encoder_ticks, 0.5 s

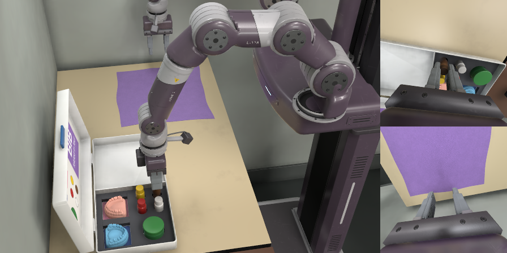R joints 32 41 20 97 0 22 59, 397 -399 111, 1 0 -100, 100 -2 1, 44. L joints -2 44 30 83 1 23 2, 471 171 71, 0 0 -100, -1 100 0, 20. Torso joints 762. Base. Camera 530 1082 1088, -12 -73 -67, -99 16 0
2413,2509,2278,3151,2050,2296,2720,44,2022,2544,2394,2991,2055,2312,2071,20,762,0,0,2048

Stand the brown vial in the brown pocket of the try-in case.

2413,2509,2278,3151,2050,2295,2720,44,2023,2576,2400,2971,2056,2292,2070,16,762,0,0,2048
